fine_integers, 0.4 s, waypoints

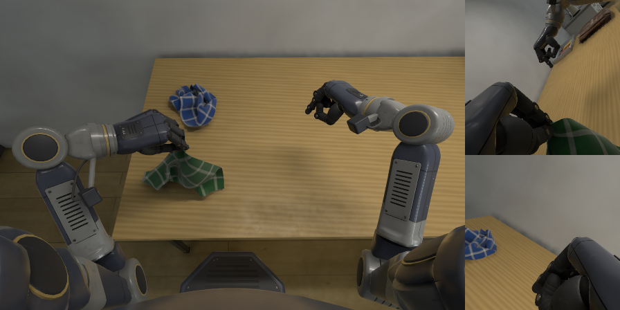R 481 -196 1034, 25 40 -88, 90 24 37, 0, tips 21 44 81, 18 48 125, 6 44 74, -10 40 66, -22 39 59. L 372 121 1041, 30 -39 -87, -30 82 -48, 0, tips 19 -49 123, 22 -57 128, 7 -46 125, -12 -47 121, -27 -48 109. Base. Head 0 60. Camera 99 0 1479, 50 0 -87, 0 -100 0
48111,-19647,103394,-17622,-24537,-7550,0,2135,4382,8064,1768,4759,12451,596,4361,7447,-1037,4038,6639,-2231,3869,5930,37228,12090,104087,-5495,27844,-6751,0,1917,-4860,12312,2245,-5740,12755,707,-4628,12474,-1245,-4672,12144,-2722,-4849,10909,0,0,0,2,10503

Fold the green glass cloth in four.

48093,-19654,103402,-17620,-24540,-7545,24,2063,4452,8074,1710,4740,12455,600,4365,7529,-1021,4016,6674,-2225,3870,5920,39765,8162,109465,-4806,27441,-8781,0,2019,-8107,10318,1831,-2895,11409,501,-3721,11829,-1243,-4705,12131,-2709,-4922,10907,-2,2,0,-14,10505
